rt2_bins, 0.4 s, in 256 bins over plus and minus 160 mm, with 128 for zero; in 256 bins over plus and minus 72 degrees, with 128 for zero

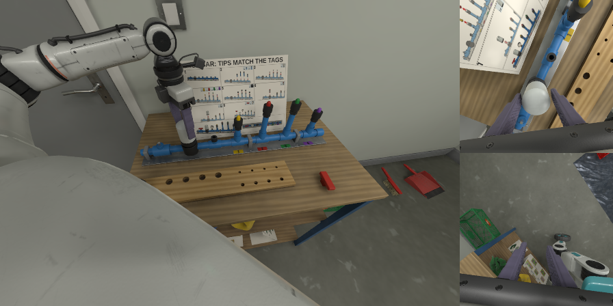R 320 -384 193, 1 0 -100, -100 7 -1, 45. L 393 393 123, 0 1 -100, -26 -96 -1, 66. Base. Head 33 49. Camera 135 43 467, 55 36 -75, 55 -84 0

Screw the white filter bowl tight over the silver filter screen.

0 128 128 128 128 128 128 165 128 128 128 127 128 209 124 128 128 128 128 128
